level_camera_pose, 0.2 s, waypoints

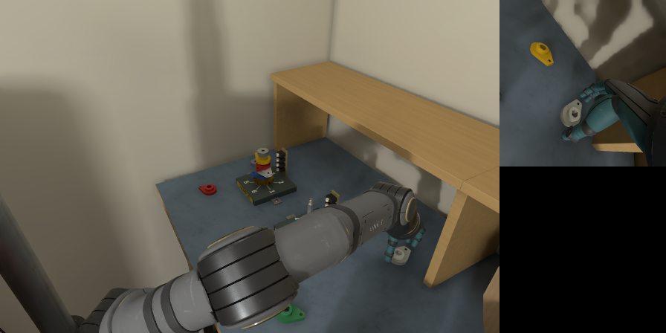R 296 558 502, 1 100 0, 82 0 57, 67, tips 13 -1 105, 20 79 106, 6 79 105. Base. Camera 584, -2 55 83, 100 4 0
R574639375501600500582500557067t500500500i500500500m500500500 B500500500

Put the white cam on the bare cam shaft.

R575643376501600501582498557067
